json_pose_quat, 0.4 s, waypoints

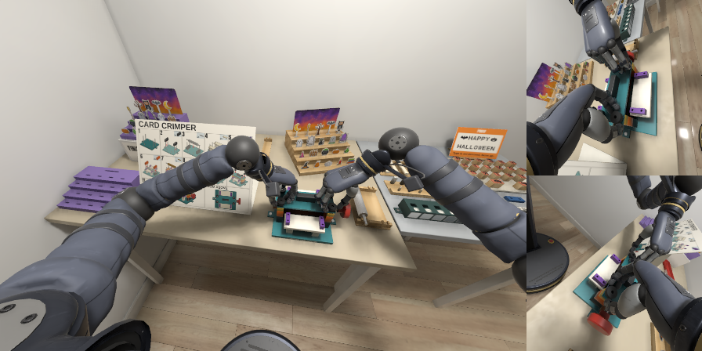R 493 -97 114, 0 -1 -100, -29 96 -1, 28, tips 16 25 124, 24 68 125, 6 67 124, -9 40 62, -21 40 56. L 475 52 114, 0 1 -100, -66 75 1, 26, tips 13 -26 124, 23 -68 125, 6 -67 124, -10 -40 60, -22 -40 55. Base. Camera 131 21 522, 72 18 -67, 25 -97 0
{"right": {"position": [0.493, -0.097, 0.114], "rotation": [0.002, 0.146, -0.989, 0.005], "gripper": 0.028, "thumb": [0.016, 0.025, 0.124], "index": [0.024, 0.068, 0.125], "middle": [0.006, 0.067, 0.124], "ring": [-0.009, 0.040, 0.062], "little": [-0.021, 0.040, 0.056]}, "left": {"position": [0.475, 0.052, 0.114], "rotation": [0.001, -0.351, 0.936, 0.005], "gripper": 0.026, "thumb": [0.013, -0.026, 0.124], "index": [0.023, -0.068, 0.125], "middle": [0.006, -0.067, 0.124], "ring": [-0.010, -0.040, 0.060], "little": [-0.022, -0.040, 0.055]}, "base": [0.000, 0.000, 0.000]}

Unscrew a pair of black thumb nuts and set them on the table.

{"right": {"position": [0.492, -0.097, 0.114], "rotation": [0.001, -0.274, -0.962, 0.003], "gripper": 0.030, "thumb": [0.015, 0.024, 0.124], "index": [0.024, 0.069, 0.125], "middle": [0.006, 0.070, 0.125], "ring": [-0.009, 0.040, 0.065], "little": [-0.021, 0.039, 0.059]}, "left": {"position": [0.476, 0.053, 0.114], "rotation": [-0.001, 0.065, 0.998, 0.003], "gripper": 0.030, "thumb": [0.015, -0.024, 0.125], "index": [0.023, -0.069, 0.125], "middle": [0.006, -0.070, 0.125], "ring": [-0.010, -0.040, 0.065], "little": [-0.022, -0.040, 0.057]}}
